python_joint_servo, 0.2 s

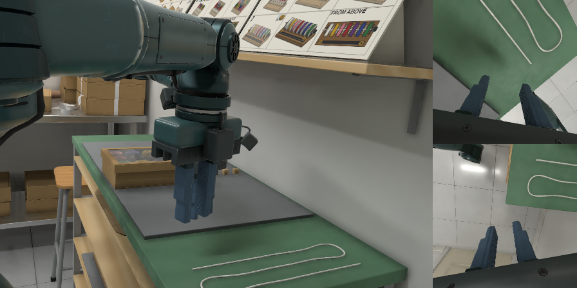R joints 114 68 -107 122 -79 89 -67, 372 -282 167, 0 2 -100, 87 49 1, 24. L joints 93 4 -100 82 -82 72 33, 439 -88 83, -2 -16 -99, -69 -71 13, 46. Torso joints 388. Base. Camera 241 -758 369, 30 93 -22, 95 -29 9
right.servo_j([1.993, 1.192, -1.872, 2.125, -1.379, 1.558, -1.176])
right.gripper.move(0.024)
left.servo_j([1.623, 0.069, -1.745, 1.434, -1.434, 1.255, 0.571])
left.gripper.move(0.046)
torso.move(0.388)
base.move(0.000, 0.000, 0.000)

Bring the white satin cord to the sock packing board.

right.servo_j([1.993, 1.195, -1.871, 2.128, -1.383, 1.556, -1.172])
left.servo_j([1.626, 0.015, -1.764, 1.384, -1.438, 1.268, 0.734])
left.gripper.move(0.043)
